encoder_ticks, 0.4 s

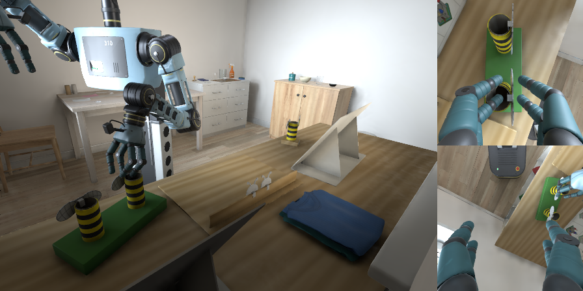R joints 130 1 -114 67 -45 88 147, 474 29 426, 0 0 -100, 0 100 0, 112, tips 19 -66 131, 19 66 131, -19 66 131, -19 -66 131. L joints -11 14 9 135 21 -99 87, 407 284 152, 42 -6 -91, -14 -99 0, 24, tips 19 20 131, 19 -20 131, -19 -20 131, -19 20 131. Torso joints 741. Base. Camera 862 721 478, -87 -30 -39, -33 94 3
3529,2058,747,2813,1541,3051,3715,112,19,-66,131,19,66,131,-19,66,131,-19,-66,131,1923,2212,2151,3581,2284,918,3037,24,19,20,131,19,-20,131,-19,-20,131,-19,20,131,741,0,0,2048

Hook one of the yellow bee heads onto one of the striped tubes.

3529,2058,747,2813,1541,3051,3716,112,19,-66,131,19,66,131,-19,66,131,-19,-66,131,1947,2188,2250,3573,2219,877,3147,30,19,23,131,19,-23,131,-19,-24,131,-19,23,131,741,0,0,2048
